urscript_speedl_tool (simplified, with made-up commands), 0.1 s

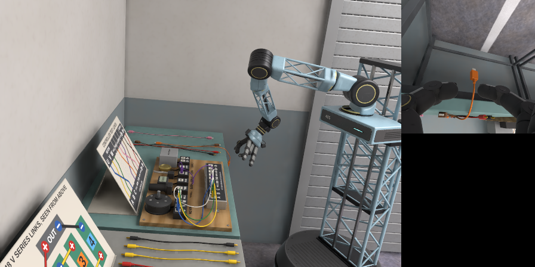R 286 825 2089, -62 77 -17, 27 0 -96, 30, tips 0 -28 158, 30 125 157, 0 25 161, -30 125 157. Base. Camera 1612, 3 32 95, 100 -8 0

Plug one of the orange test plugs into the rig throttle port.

speedl(in_tool([0.000, 0.000, 0.000, 0.00, 0.00, 0.00]), a=5)
rq_move(202)
set_thumb([0.000, -0.026, 0.030])
set_index([0.000, 0.000, 0.000])
set_middle([0.000, 0.031, 0.026])
set_ring([0.000, 0.000, 0.000])
set_base([0.000, 0.000, 0.00])
